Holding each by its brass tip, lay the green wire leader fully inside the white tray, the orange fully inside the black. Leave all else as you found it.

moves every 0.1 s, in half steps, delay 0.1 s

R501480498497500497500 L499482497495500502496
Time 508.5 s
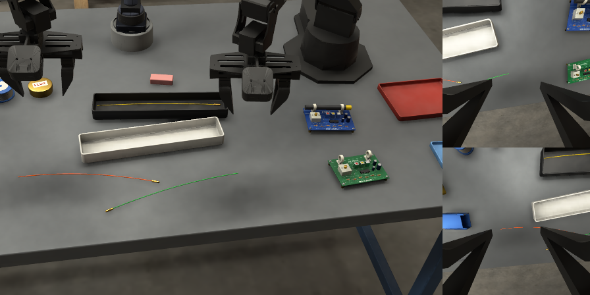C543 R430667451499600501600501506066 L523671451501600501600499506066

R491480501 L486486491493506502500
R477480507 L467488480489514502489
R451480515 L435494461482528502500
R421472522 L404504442476540502493
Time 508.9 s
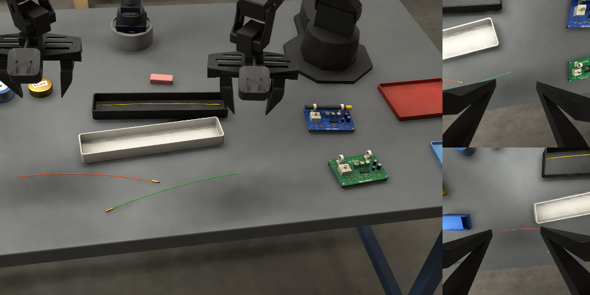C543 R429669452497600502600502507066 L521670450501600499600499503055

R399462529 L378512429473550504500
R387462533 L365516424471554505492
R396466532 L361520423470556509500
R413470527 L360520422469556511493
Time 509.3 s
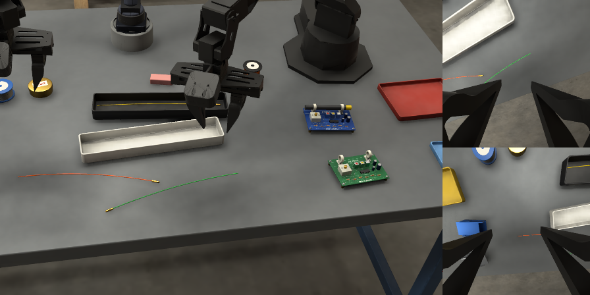C543 R415668456497600503600502507066 L504674440498599487597499478040

R439474517 L360522420470558513500
L362524421470558513496
L363528424471556516500
R493476502494500494500 L363536426473556518500
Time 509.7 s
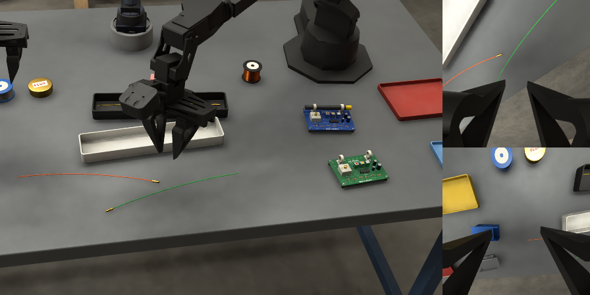C543 R406668459498600502600502506066 L482680427485596475584498445030

R496474501 L373542431476552519500
L392548440478548520500
L418544455483538518500
L443536468487530514500
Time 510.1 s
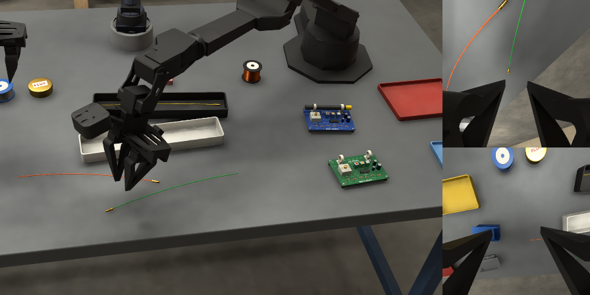C543 R405668459498600502600502507066 L466689419472592471568498427030

R498476499 L465520478490518511500
L482502483493510508500
hold
hold
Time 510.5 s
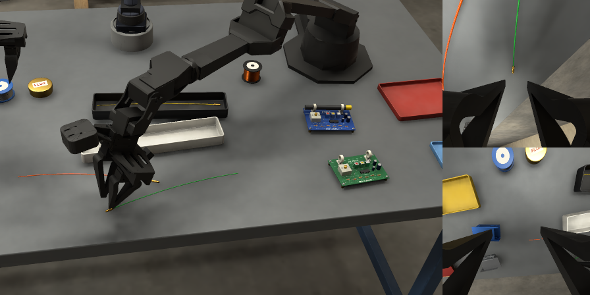C543 R405668459498600502600502507066 L461695416465590472560498420030

L496478492496500505492
L497490501497500508500
L499502508499500510488
L499502508500500513500
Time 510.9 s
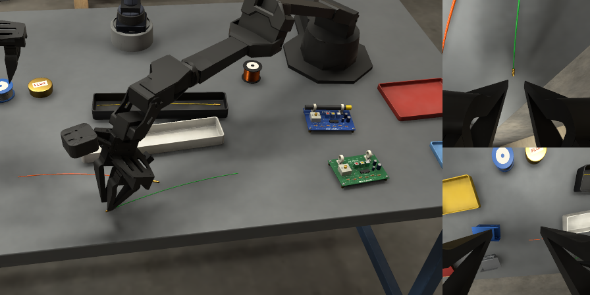C543 R405668459498600502600502507066 L461700417466590474560500420018

R501486498497500497500 L494462494494500504500
hold
hold
hold
